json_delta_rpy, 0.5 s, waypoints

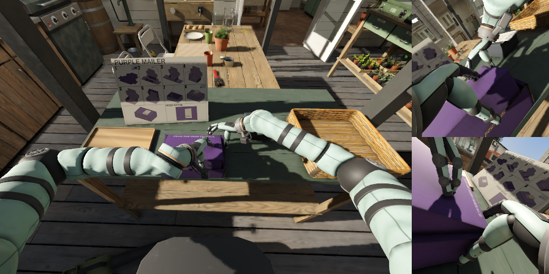R 535 -47 57, -13 35 -93, 62 76 19, 81, tips 12 -11 103, 18 78 107, 4 90 105. L 426 -4 103, 10 -29 -95, -94 28 -18, 81, tips 11 6 104, 18 -88 105, 3 -90 105. Base. Head 0 45. Camera 132 0 578, 63 0 -78, 0 -100 0

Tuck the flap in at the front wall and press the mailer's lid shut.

{"right": {"position": {"x": -1.2, "y": -0.4, "z": -1.0}, "rotation": {"roll": -0.1, "pitch": 0.0, "yaw": 0.3}, "thumb": {"thumb_x": -0.2, "thumb_y": 0.3, "thumb_z": 0.0}, "index": {"index_x": 0.0, "index_y": -2.2, "index_z": 0.0}, "middle": {"middle_x": 0.0, "middle_y": -0.3, "middle_z": 0.0}}, "left": {"position": {"x": -5.7, "y": -1.4, "z": -6.4}, "rotation": {"roll": 1.9, "pitch": 14.0, "yaw": 1.6}, "thumb": {"thumb_x": 1.0, "thumb_y": 4.4, "thumb_z": -1.0}, "index": {"index_x": -0.1, "index_y": -2.0, "index_z": -0.8}, "middle": {"middle_x": 0.1, "middle_y": -1.5, "middle_z": 1.0}}, "base": {"forward": 0.0, "left": -0.1, "turn_left": 0.0}, "head": {"pan": 0.1, "tilt": 0.0}}
